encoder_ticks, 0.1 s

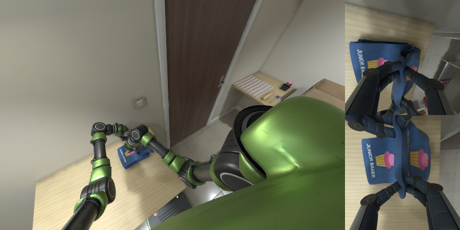R joints -24 8 98 33 -84 109, 511 20 1031, 17 -2 -98, 7 -100 3, 4, tips 0 -10 143, 12 11 146, -12 11 146. L joints -6 28 66 56 -86 102, 625 29 1031, -6 -28 -96, 9 -96 28, 2, tips 0 10 144, 12 -9 145, -12 -9 146. Torso joints 817. Base. Camera 101 -38 1817, 54 -32 -78, -50 -86 0
1776,2143,3164,2420,1091,3291,4,0,-10,143,12,11,146,-12,11,146,1976,2363,2793,2682,1073,3209,2,0,10,144,12,-9,145,-12,-9,146,817,0,0,2048

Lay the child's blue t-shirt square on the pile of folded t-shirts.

1744,2155,3132,2389,1117,3312,0,0,2,138,12,1,142,-12,2,142,1996,2356,2782,2693,1071,3182,0,0,-3,138,12,-1,142,-12,1,141,817,0,0,2048
